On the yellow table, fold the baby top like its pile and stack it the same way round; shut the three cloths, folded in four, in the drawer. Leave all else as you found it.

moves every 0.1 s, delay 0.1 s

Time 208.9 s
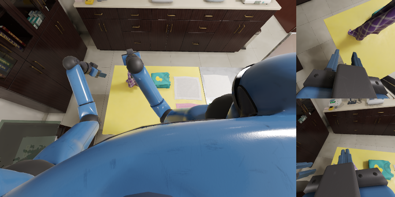C566 R472628386476551583596500528001e528647288 L421661372528588538580500440041e429637279

hold
hold
hold
hold
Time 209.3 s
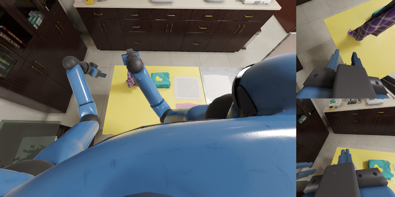C566 R472628386476551583596500528001e528647288 L421661372528588538580500440041e429638279

hold
R500499497500498500500
R500496493501496501500
R501494490502493501500
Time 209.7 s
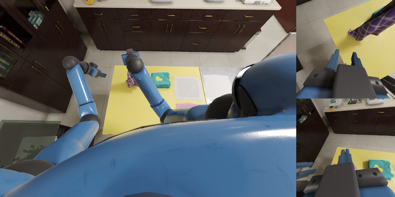C566 R472628386475551582596500529001e529647288 L421661372528588538580500440041e429637279

R500492487502491501500
R500492485502491501500
R500492485502490501500
R500493486502490501500
